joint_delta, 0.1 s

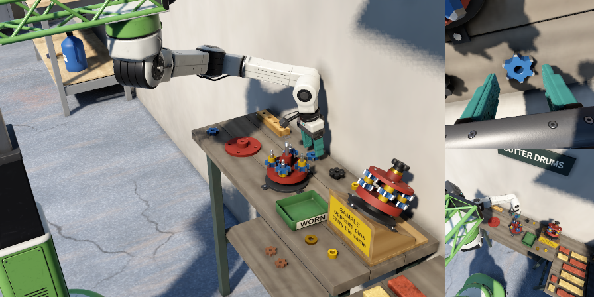R joints -41 71 96 81 -67 -75 -42, 868 -41 41, 14 -1 -99, 3 100 0, 60. Torso joints 512. Base. Camera -23 -1310 990, 34 78 -52, 90 -44 -7

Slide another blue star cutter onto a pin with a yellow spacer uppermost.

R500494503497505504500500 B500500500
